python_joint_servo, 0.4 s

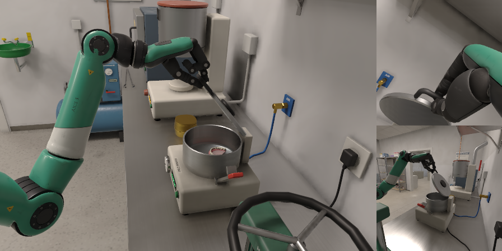R joints 48 32 116 -42 -78 21, 427 -604 378, 1 -67 -74, 1 -74 67, 0, tips 22 45 153, 25 64 154, 9 55 79. Camera -240 -407 616, 85 -21 -48, -22 -97 3
arm.servo_j([0.834, 0.564, 2.033, -0.731, -1.354, 0.363])
arm.gripper.move(0.000)
arm.move_thumb(0.022, 0.045, 0.153)
arm.move_index(0.025, 0.064, 0.154)
arm.move_middle(0.009, 0.055, 0.079)

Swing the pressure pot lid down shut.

arm.servo_j([0.750, 0.367, 2.116, -0.853, -1.273, 0.486])
arm.move_thumb(0.023, 0.058, 0.149)
arm.move_index(0.027, 0.053, 0.150)
arm.move_middle(0.009, 0.056, 0.079)
